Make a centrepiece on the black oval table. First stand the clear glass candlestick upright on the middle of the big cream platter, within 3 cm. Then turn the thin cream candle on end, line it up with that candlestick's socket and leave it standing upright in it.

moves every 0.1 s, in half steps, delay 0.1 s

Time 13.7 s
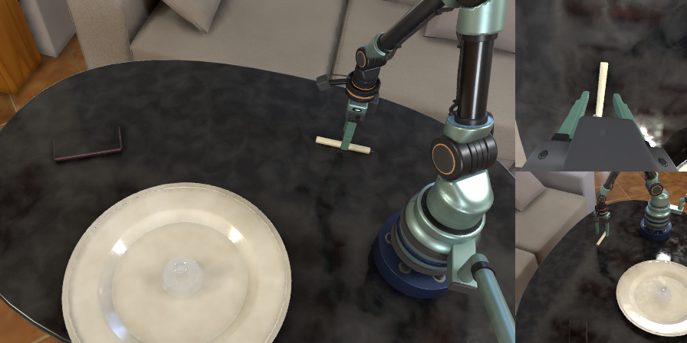C554 R566709424500600500477500403046

R496532500
R498518499
hold
R499500502502500501460
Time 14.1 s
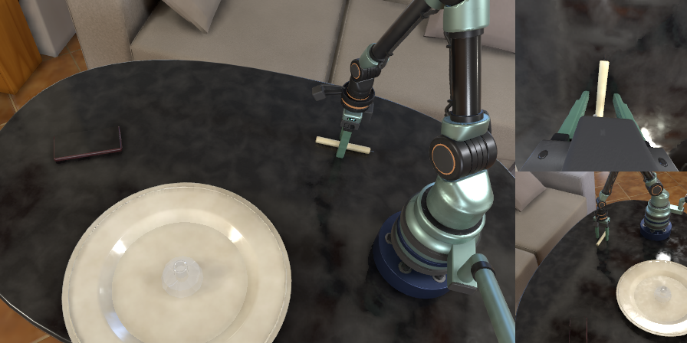C554 R565715424500600500476500403046

R500502500500500500460
R500502500500500500460
hold
hold
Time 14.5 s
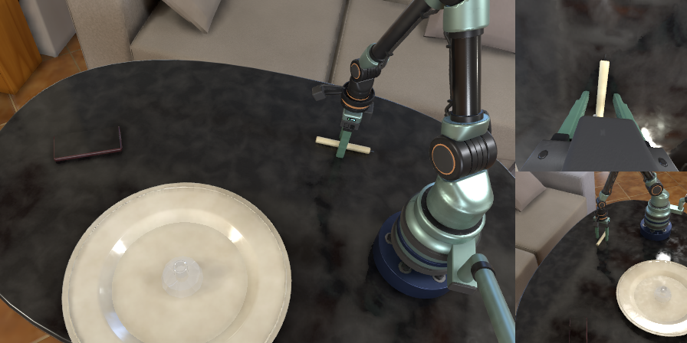C554 R565715424500600500476500403046

R500502500500500500460
R500502500500500500511
hold
hold
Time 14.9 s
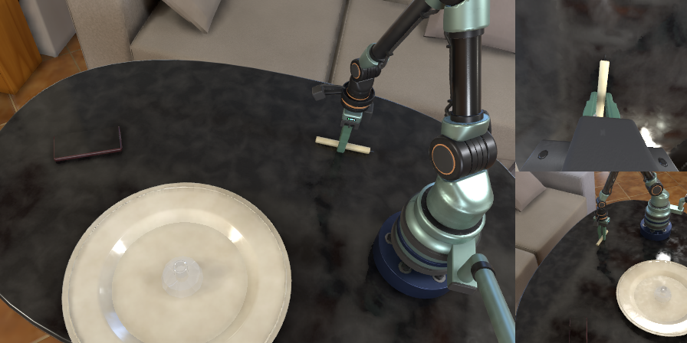C554 R565715424500600500476500403015

hold
hold
hold
hold
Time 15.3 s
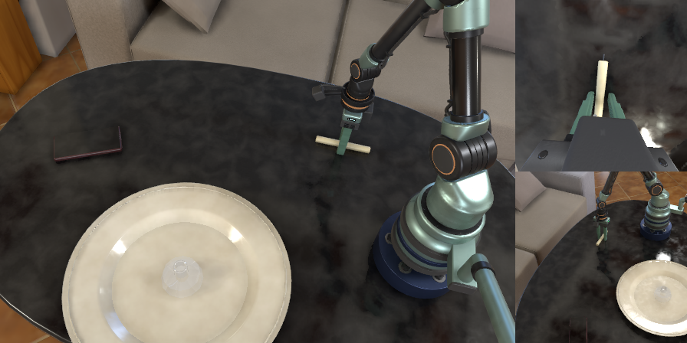C554 R565715424500600500476500403026

R501498503
R501498503500500500474
R501498503
hold
hold
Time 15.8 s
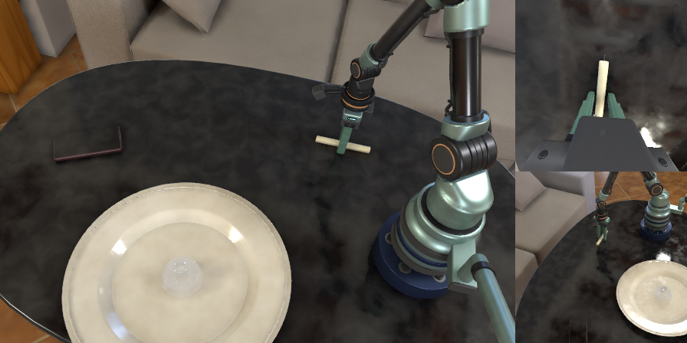C554 R565714424500600500476500403015

hold
hold
R498494499500490500500
R495488497500478500500
R495488497500470500500
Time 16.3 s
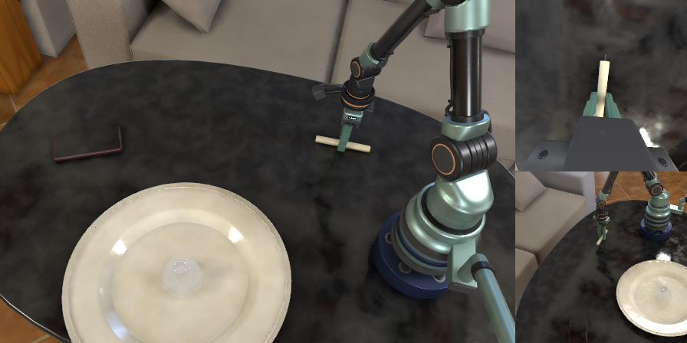C554 R565713424500600500483500401015

R495494497500460500500
R496498498500442500500
R498500499500424500500
R500500500500408500500
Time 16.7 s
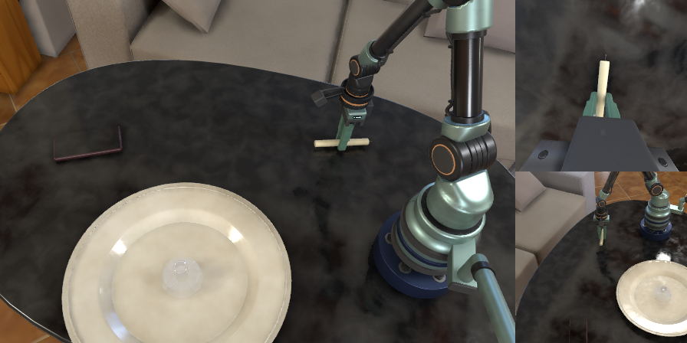C554 R564712424500600500524500403015

R500500500500398500500
R500500500500394500500
R500500500500392500500
R500500500500392500500
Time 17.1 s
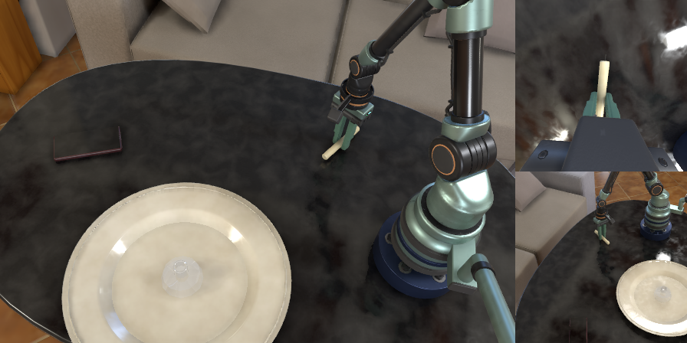C554 R564712424500600500585500447015

R500500500500394500500
R500500500500402500500
R500500500500412500500
R500506500500432500500
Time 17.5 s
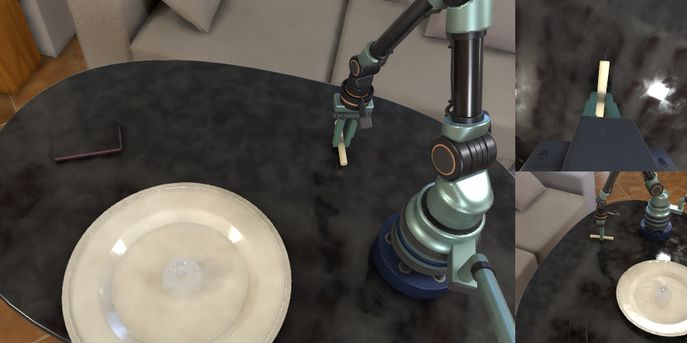C554 R564712424500600500599500516015

R500510500500452500500
R500510500500470500500
R500506500498484499510
R500502500489494494500
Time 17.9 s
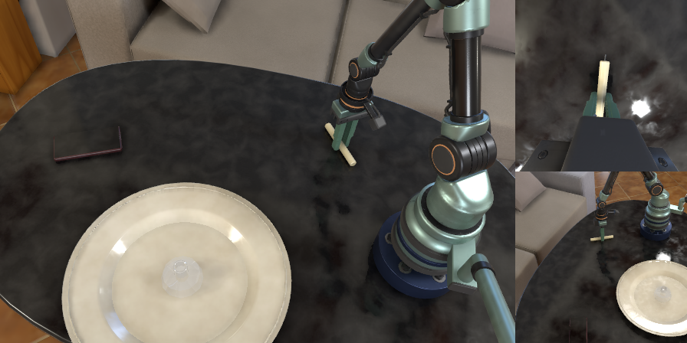C554 R564714424500600500591500540015

R500500500480498492500
R501498498472500488500
R501498498469500486500
R501498498467500485500
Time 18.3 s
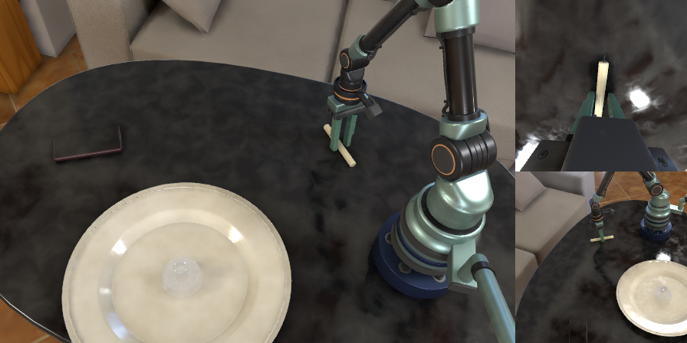C554 R564714424508598481591500541025

R501498498467500485500
R501498498467500485500
R501498498467500485500
R501500498467500485500
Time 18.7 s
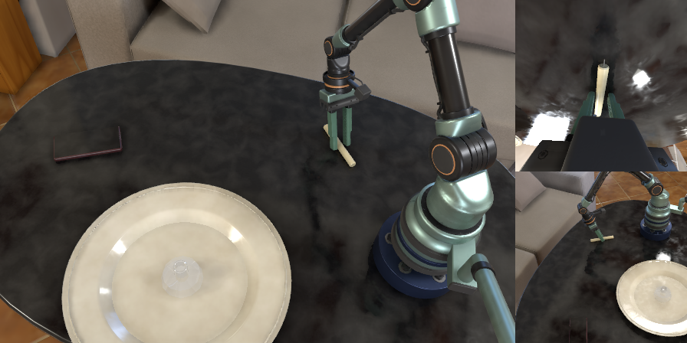C554 R564713423519589458591500541025

R501500498467500485500
R501498498472500488500
R500498500481500490500
R500500500
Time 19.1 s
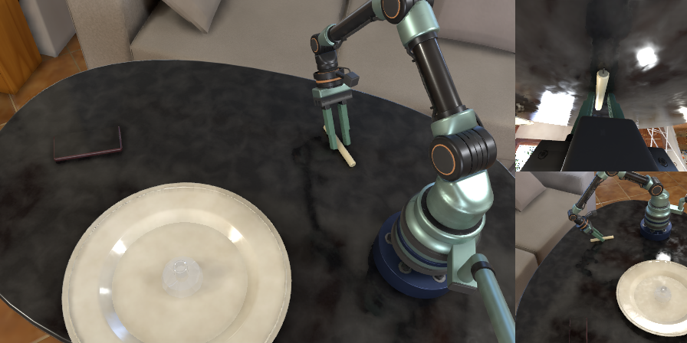C554 R564713423527576441591500541025

R500500500498500499500
R500500500500500500500
hold
hold
R500500500500500500475
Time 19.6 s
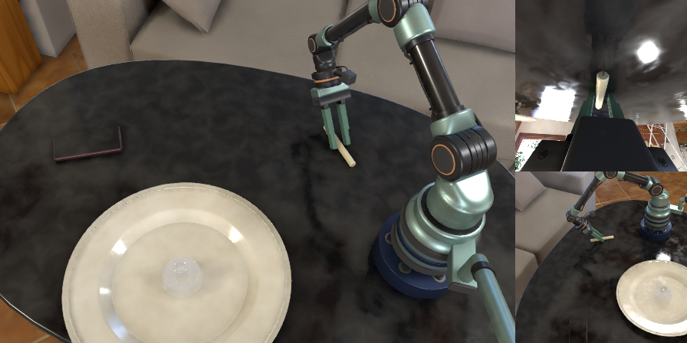C554 R564713423527575440591500541025

hold
hold
hold
R498498499502498501500
R485480499505494503500
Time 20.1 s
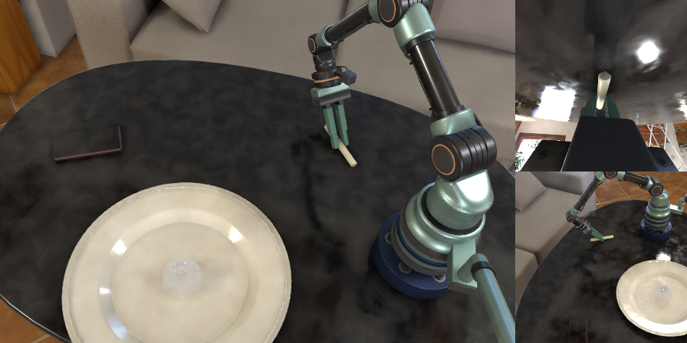C554 R564713423527575440591500541015

R467460498512490506500
R448452495519482510500
R437456492523478512500
R430458488524476515500
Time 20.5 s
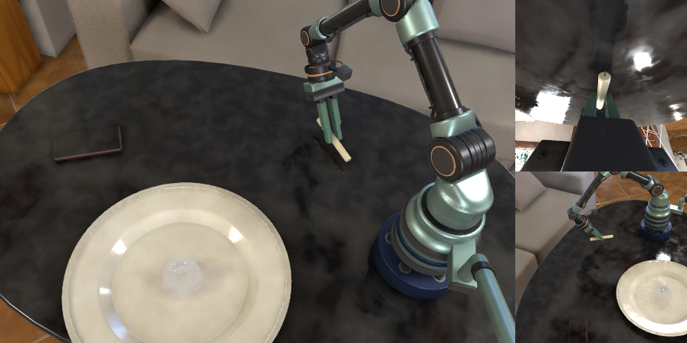C554 R556705422528583452586500550015

R430458486523476517500
R432456483522476518500
R434456479522478518500
R433456474521478520500
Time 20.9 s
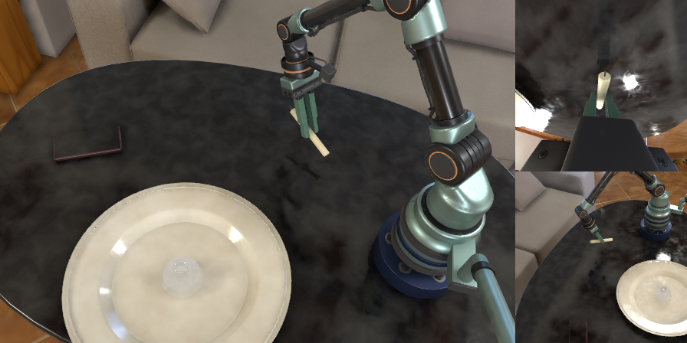C554 R540696418524593472576500565015

R432458471521476520500
R434462467518476521500
R434464466517476523500
R435468461517476523500
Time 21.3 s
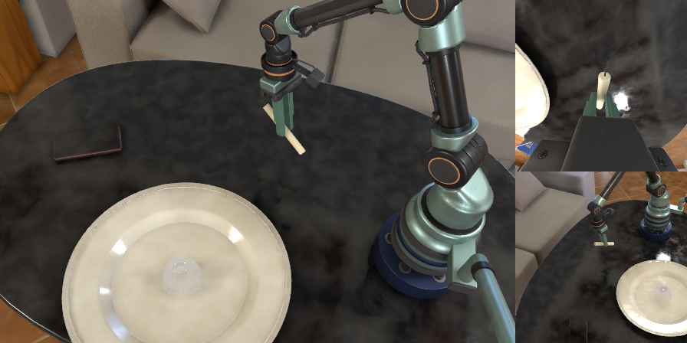C554 R525688410512599490564500577015

R434472454517476524500
R436476450517476524500
R437480444516476526500
R437484440514476525500
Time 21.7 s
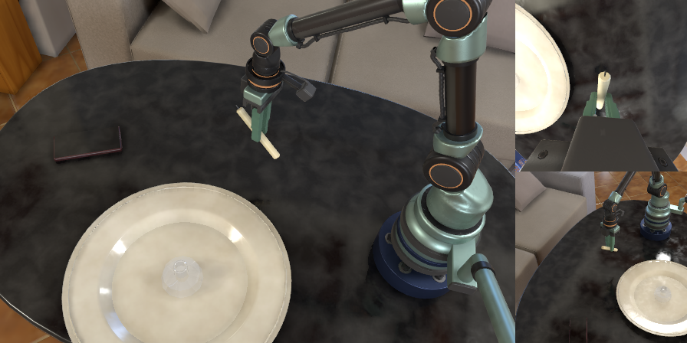C554 R511682400494600503549500587015

R438486434513476527500
R441490428511476526500
R443494423510476528500
R448496419508476529500
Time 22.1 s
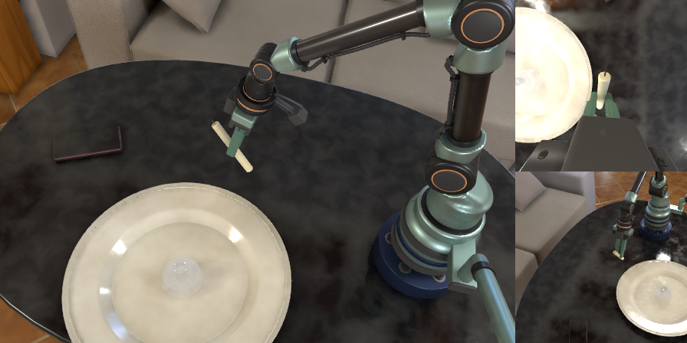C554 R499679387474596509532500595015

R450494415508476529500
R453494412506476528500
R456494407505476530500
R462494404502476530500
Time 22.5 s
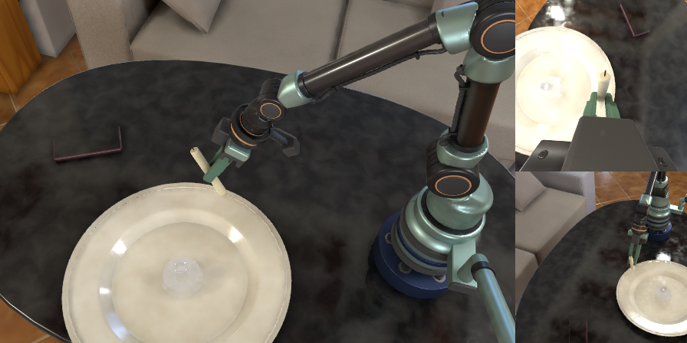C554 R488678370453588508515500599015

R466494401502476530500
R471494399500476530500
R476494399499476529500
R482502409498478526500
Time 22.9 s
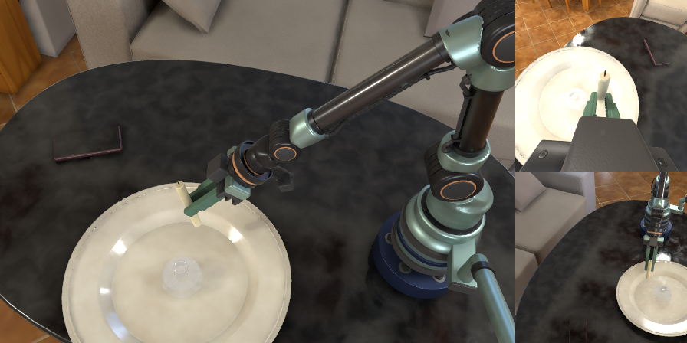C554 R482677350434575499498500600015

R488512424498482521500
R495518450498488512500
R498516474
R500510491499498502500
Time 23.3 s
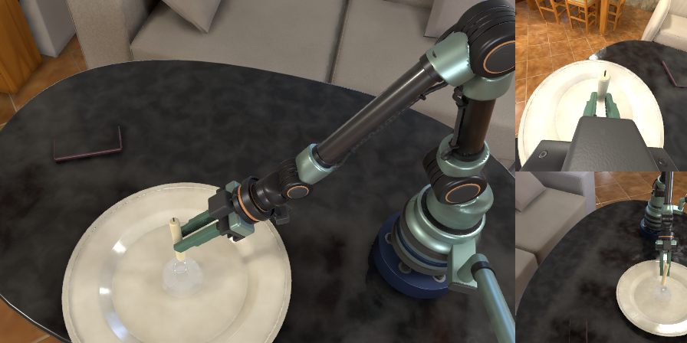C554 R480679337425566490487500599015

hold
hold
hold
R498500499
R497504496
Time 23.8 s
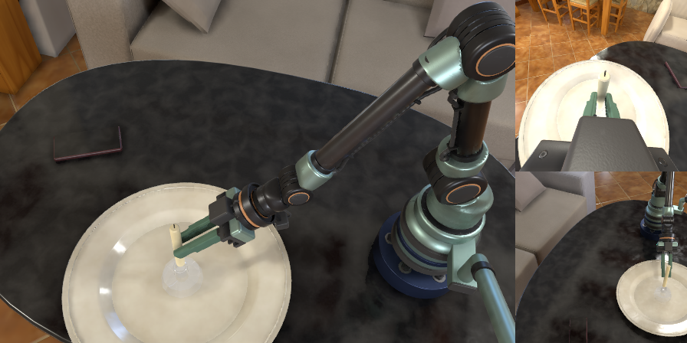C554 R480680336425565490486500599015

R499506497
R499508497
R500510500
R500512500
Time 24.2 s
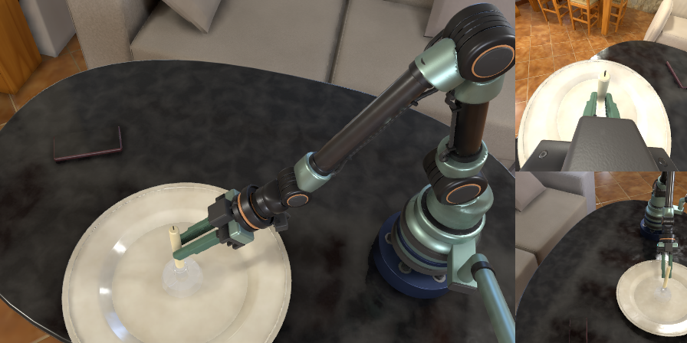C554 R479682336425566489486500599015

R500512500
R500510500
R500510500
R500510500
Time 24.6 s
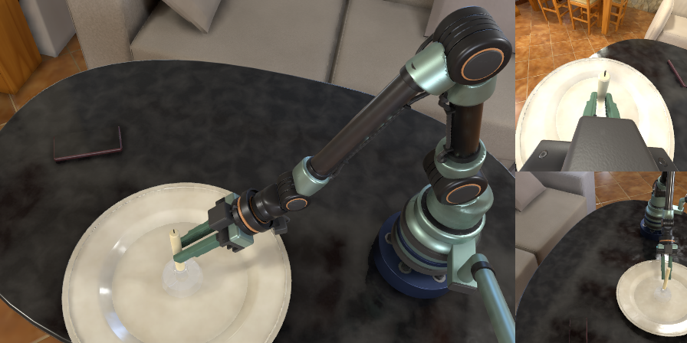C554 R479684336425566489486500599015

R500510500
R500510500
R500512500
R500510500
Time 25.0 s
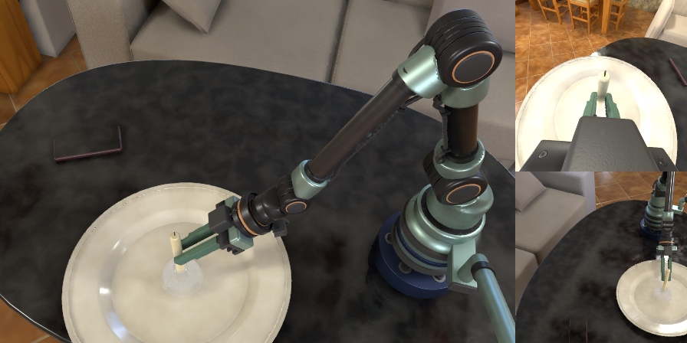C554 R479686336425566489486500599015

R500510500
R500510500
R500500500
hold
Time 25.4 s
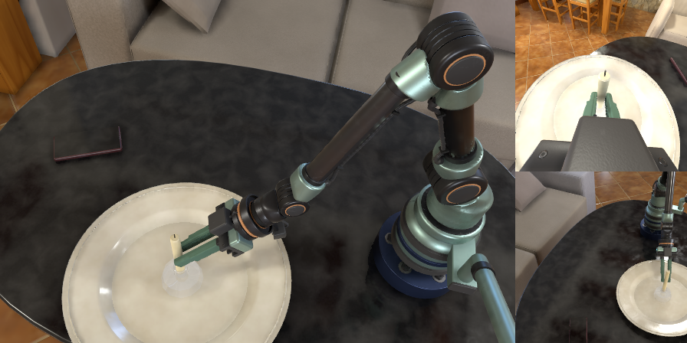C554 R479687336425565489486500599015

R500500500
hold
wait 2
R500500500500500500529
hold
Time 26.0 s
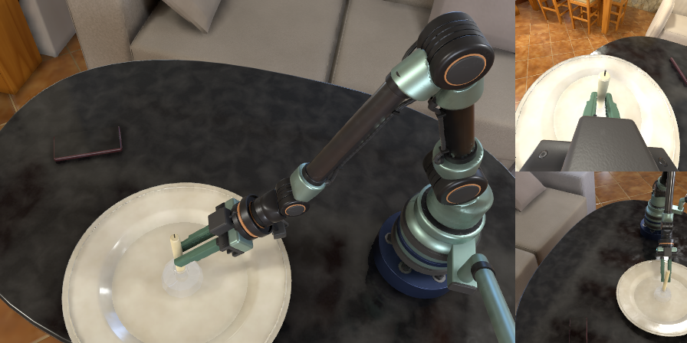C554 R479687336425565489486500599019

hold
hold
R503498499501500498509
R517486502502500492500
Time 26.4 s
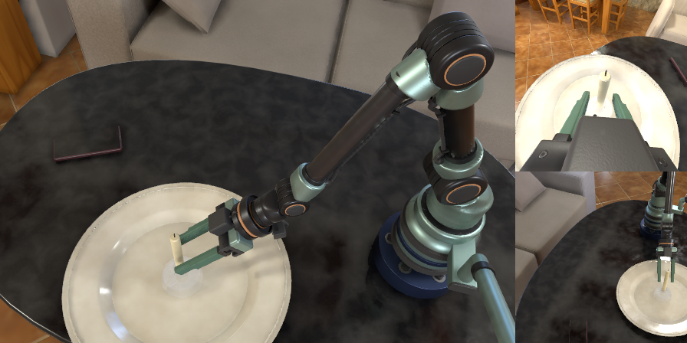C554 R479687336425566489486500599053

R537472506503500481512
R548456507504500471500
R554444505505500464510
R551438506505500464500
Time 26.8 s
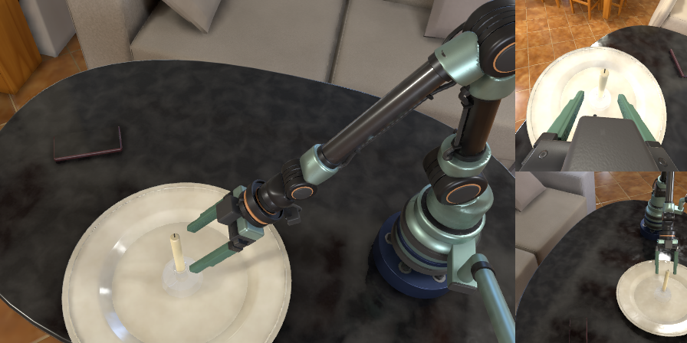C554 R489679337439579491486500599075

R548438507505500464505
R540450505505500469500
R528462503503500477500
R515478501503500486500
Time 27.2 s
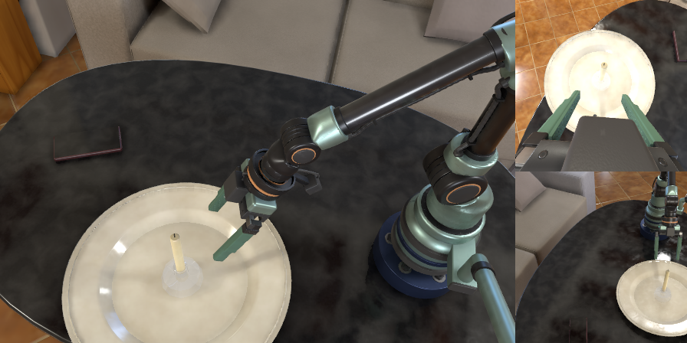C554 R497668339458590494486500599080

R504492500501500494500
hold
hold
hold
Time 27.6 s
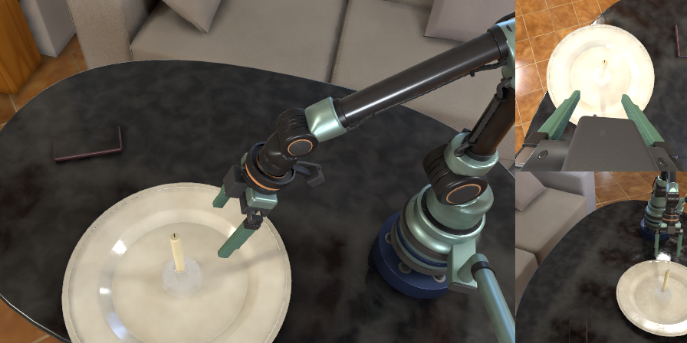C554 R498667339460592494486500599080

R500500500
hold
hold
hold
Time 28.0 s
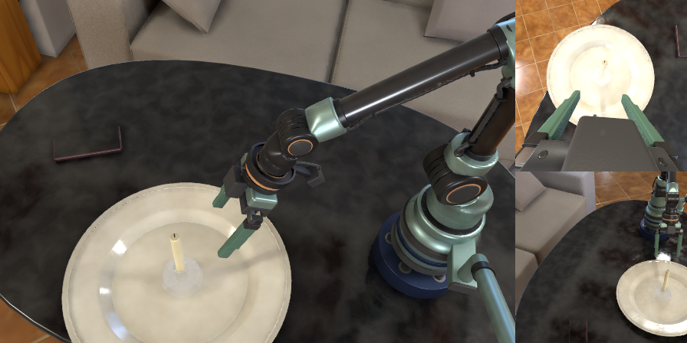C554 R498667339460591494486500599080

hold
hold
hold
hold
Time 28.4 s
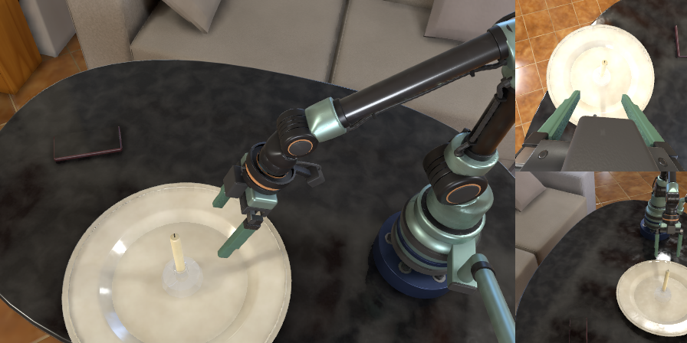C554 R498667339460591494486500599080

done
